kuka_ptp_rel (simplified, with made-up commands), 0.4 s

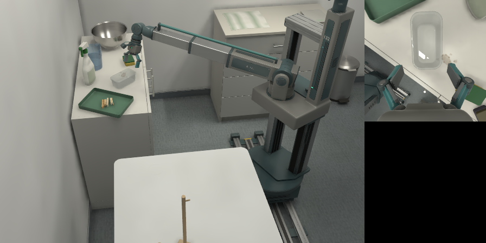R joints 55 97 215 215 20 -89 -68, 636 -705 110, 37 9 -93, 24 -97 0, 96. Torso joints 518. Base. Camera 1549 1221 1388, -43 -64 -64, -83 56 0

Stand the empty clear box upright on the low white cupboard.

PTP_REL {A1 0.98, A2 2.26, A3 -8.4, A4 -8.4, A5 0.16, A6 -2.46, A7 -0.11}
